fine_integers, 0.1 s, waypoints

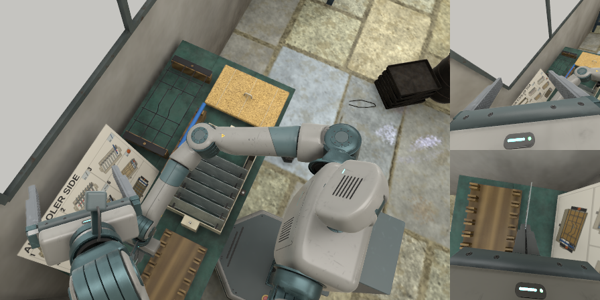R 547 274 95, 2 36 -93, 100 -5 0, 1. L 576 200 847, 66 -44 -61, -69 -68 -24, 128. Base. Camera 308 267 1460, 8 -36 -93, -92 -39 7
54668,27384,9457,-20803,-19754,-3863,126,57592,20040,84717,24423,-11895,13180,12800,0,0,0

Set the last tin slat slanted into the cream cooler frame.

54350,22840,12515,-21544,-18276,-4060,29,57615,19991,84715,24463,-11800,13323,12800,-16,-20,0
